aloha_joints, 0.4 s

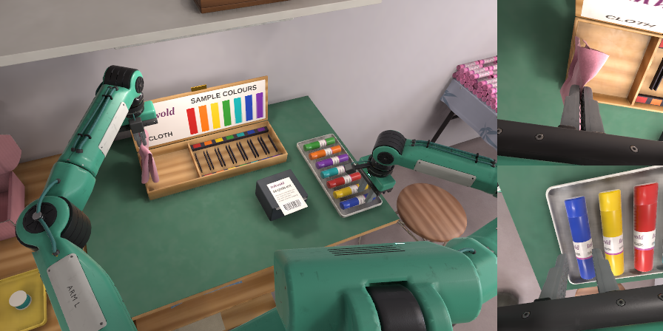R joints 73 91 -81 127 86 -85 -49, 393 -450 57, -1 0 -100, 100 -9 -1, 30. L joints 93 14 -81 52 86 -99 34, 765 111 174, 0 0 -100, -8 -100 0, 3. Torso joints 527. Camera 42 160 913, 54 -31 -78, -44 -90 4
[1.617, 0.237, -1.416, 0.912, 1.505, -1.727, 0.593, 0.03, 1.281, 1.585, -1.406, 2.215, 1.502, -1.479, -0.848, 0.27, 0.527]

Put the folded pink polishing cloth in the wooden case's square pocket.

[1.613, 0.212, -1.416, 0.898, 1.500, -1.724, 0.604, 0.00, 1.259, 1.566, -1.420, 2.209, 1.479, -1.445, -0.833, 0.30, 0.527]
